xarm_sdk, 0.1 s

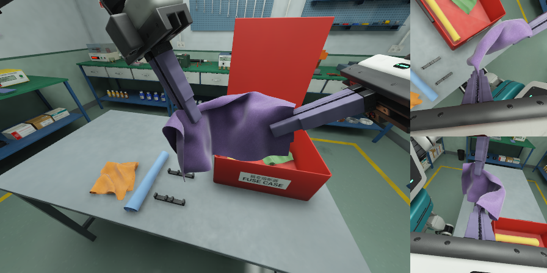R 387 -70 1172, 1 82 -57, 100 -1 0, 3. L 374 91 1185, 0 -42 -91, -43 -82 38, 4. Base. Head 12 38. Camera 154 18 1314, 77 16 -62, 21 -98 0
right.set_servo_cartesian([387.2, -69.7, 1171.8, 179.9, -55.2, 89.7])
right.set_gripper_position(21)
left.set_servo_cartesian([374.0, 90.7, 1184.9, 157.4, -10.1, -23.3])
left.set_gripper_position(25)
base.move(0.0, 0.0, 0.0)
head.move(12.1, 38.1)

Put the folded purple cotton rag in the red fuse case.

right.set_gripper_position(32)
left.set_servo_cartesian([374.0, 90.7, 1185.0, 157.3, -10.1, -23.3])
left.set_gripper_position(73)
head.move(12.0, 38.2)
